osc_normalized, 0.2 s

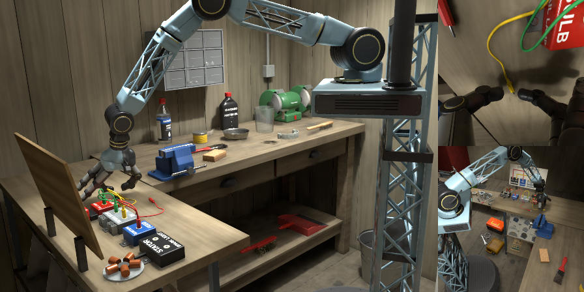R 833 301 26, 25 -15 -96, 65 76 5, 24, tips 0 -25 158, 30 125 157, 0 23 160, -30 125 157. Base. Camera 32 1384 510, 34 -91 -25, -94 -34 -4

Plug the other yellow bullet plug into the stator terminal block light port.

[-0.002, 0.005, -0.033, 0.000, 0.001, 0.028, 0.68, 0.000, 0.000, 0.000, 0.000, 0.000, 0.000, 0.000, 0.000, 0.000, 0.000, 0.000, 0.000, 0.000, 0.000, 0.000]
